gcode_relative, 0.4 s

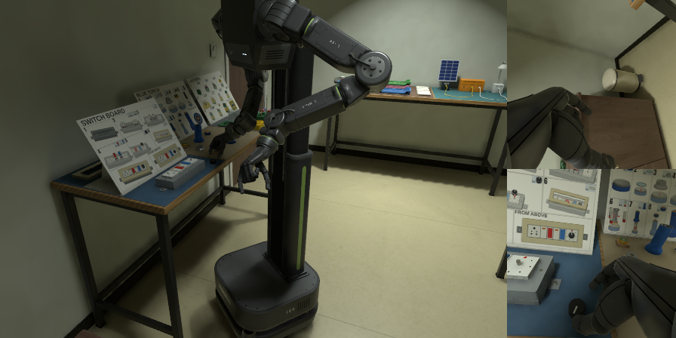R 166 -172 40, 50 18 -85, 34 -94 0, 27, tips 13 12 105, 13 67 105, 5 37 62, -8 34 55, -17 33 50. L 261 379 138, 10 50 -86, -98 18 0, 43, tips 12 -1 104, 13 -77 105, 6 -37 62, -8 -34 55, -18 -33 50. Base. Camera 659 1122 567, -43 -81 -40, -88 47 -1

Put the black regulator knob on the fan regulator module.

T1 G91 G1 X9.3 Y3.2 Z-16.7 A0.2 B0.3 C0.0 S17.6
T1 M100 (thumb) 0.2 5.6 0.0
T1 M100 (index) 0.0 -6.4 0.0
T2 G91 G1 X0.0 Y0.0 Z0.0 A0.0 B0.0 C0.0 S42.8
